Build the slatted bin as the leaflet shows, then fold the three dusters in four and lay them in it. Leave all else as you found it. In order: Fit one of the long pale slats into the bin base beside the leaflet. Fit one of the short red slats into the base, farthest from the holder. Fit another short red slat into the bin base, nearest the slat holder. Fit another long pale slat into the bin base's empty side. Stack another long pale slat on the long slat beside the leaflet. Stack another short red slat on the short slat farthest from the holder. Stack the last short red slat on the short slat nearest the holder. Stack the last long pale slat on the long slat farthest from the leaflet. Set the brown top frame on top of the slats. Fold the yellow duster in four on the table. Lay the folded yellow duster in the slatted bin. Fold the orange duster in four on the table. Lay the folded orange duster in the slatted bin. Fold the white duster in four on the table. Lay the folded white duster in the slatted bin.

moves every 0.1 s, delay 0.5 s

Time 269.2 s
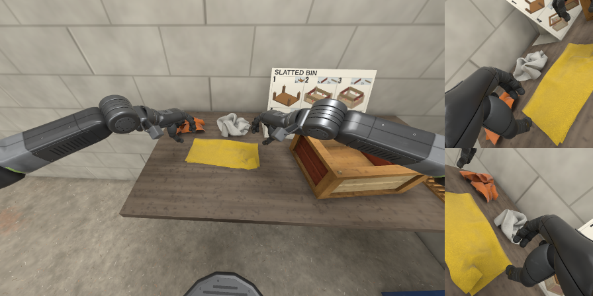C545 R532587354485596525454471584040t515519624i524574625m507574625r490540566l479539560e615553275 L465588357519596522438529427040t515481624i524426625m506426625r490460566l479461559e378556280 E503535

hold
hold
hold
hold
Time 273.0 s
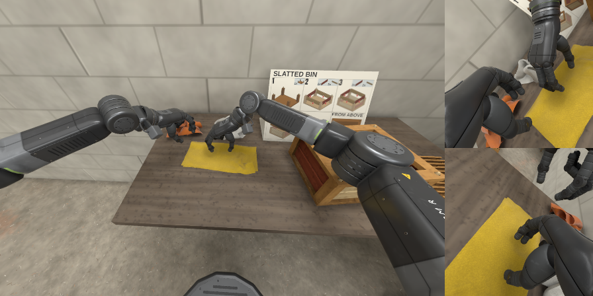C545 R496607358500600500401500510056t515512624i524582625m507582625r490540566l479539560e574560302 L465587357520595523439530427040t515481624i524426625m506426625r490460566l479461559e379556281 E503535

R501505499
hold
hold
hold
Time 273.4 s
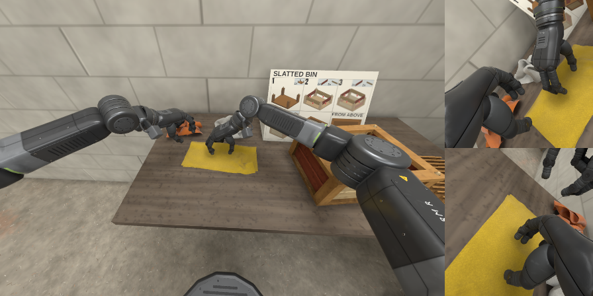C545 R497611357500600500401500510056t515512624i524582625m507582625r490540566l479539560e574563302 L465587357520595523439530427040t515481624i524426625m506426625r490460566l479461559e379556281 E503535

hold
hold
R501500499
R501501499
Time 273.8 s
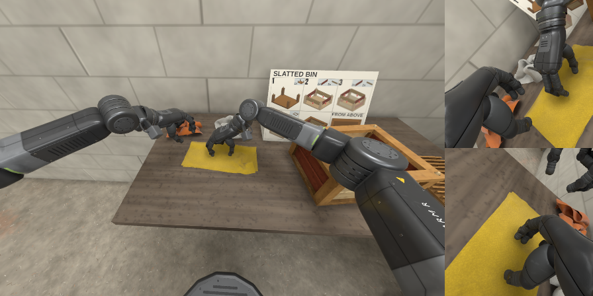C545 R497612357500600500401500510056t515512624i524582625m507582625r490540566l479539560e574564302 L465587357520595523439530427040t515481624i524426625m506426625r490460566l479461559e379556281 E503535

R501503499
R501503499
R501503499
R500502499
R501503499
R501503499m499501500
hold
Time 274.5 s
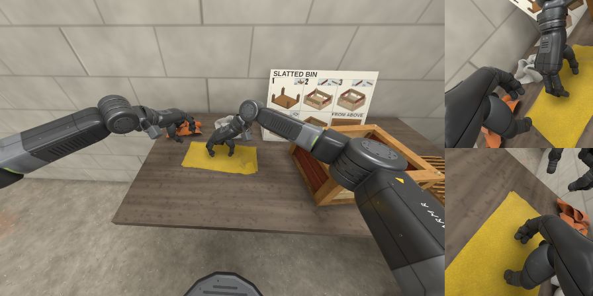C545 R497614357500600500401500511056t515512624i524582625m507582625r490540566l479539560e574564301 L465587357520595523439530427040t515481624i524426625m506426625r490460566l479461559e379556281 E503535

R501503499m499501501
hold
Rm500501501
Rt501501501
Rt500504501i500498500m500498501
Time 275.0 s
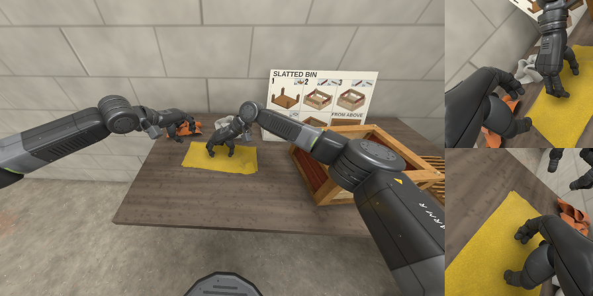C545 R496614358500600500401500510056t515511624i523582625m506582625r490540566l479539560e574565302 L465587358520595523439530427040t515481624i524426625m506426625r490460566l479461559e379556281 E503535

Rt500506500i500495500m500495500
Rt500505500
Ri500495500m500495500
Rt500505500i500495500m500495500
Ri500495500m500495500
R501502499i500495500m500495500
Rt500505500i500495500m500495500
Rt500505500i500495500m500495500
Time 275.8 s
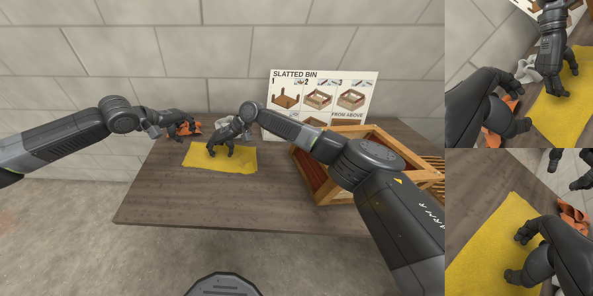C545 R496614358500600500401500511050t515513625i523578625m506578625r490540566l479539560e574565302 L465587358520595523439530427040t515481624i524426625m506426625r490460566l479461559e379556281 E503535

R502503498t500506500i500495500m500495500
Ri500495500m500495500
Rt500506500i500495500m500495500
Rt501507500i500494500m500495500
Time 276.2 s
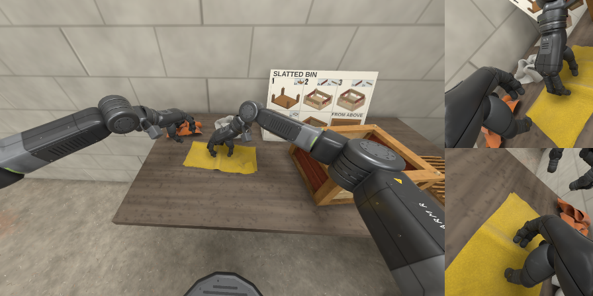C545 R496614358500600500401500511042t515515625i523573625m506572625r490540566l479539560e573565302 L465587358520595523439530427040t515481624i524426625m506426625r490460566l479461559e379556281 E503535

Rt501507500i500494500m500495500
Rt501508499i500494500m500495500
R501503499t500508499i500494500m500495500
Rt500508500i500494500m500495500
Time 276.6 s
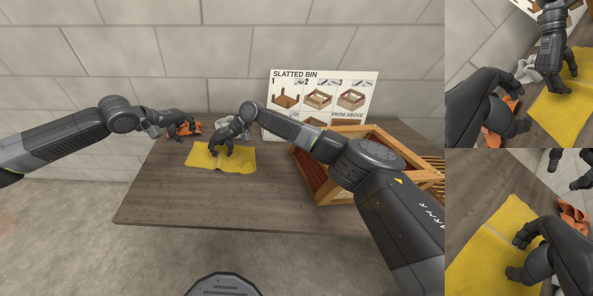C545 R497614358500600500401500511034t514518625i523567626m506566625r490540566l479539560e574565302 L465587358520595523439530427040t515481624i524426625m506426625r490460566l479461559e379556281 E503535

Rt500506500i500493500m500495500
Rt500506500i500493499m500495500
R502503498t500507499i500492499m500495500
Rt500508500i500493499m500494500
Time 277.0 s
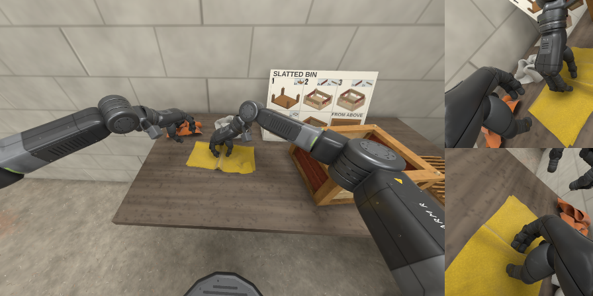C545 R497614358500600500401500511022t515524625i524561626m506560625r490540566l479539560e573565302 L465587358520595523439530427040t515481624i524426625m506426625r490460566l479461559e379556281 E503535

Rt500503499i499493498m500494499
Rm500493499
Rt501515496i498493498m499494497r500500499l500500499
Rt503525492i497490496m498491494r500500497l500500497
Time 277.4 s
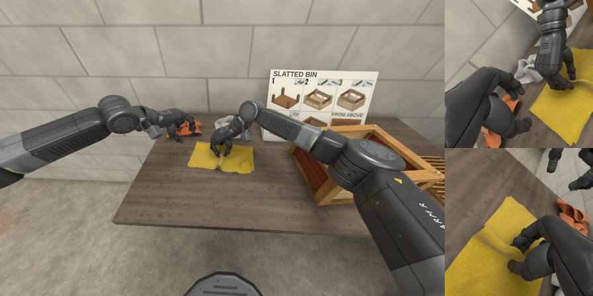C545 R497614358500600500401500511010t515530625i524554626m506555626r490540566l479539560e574565302 L465587358520595523439530427040t515481624i524426625m506426625r490460566l479461559e379556281 E503535

Rt504532488i495487494m498488492l501500497
Rr500500497
Rr500500497l501501498
Ri499487494m499489493l501501498
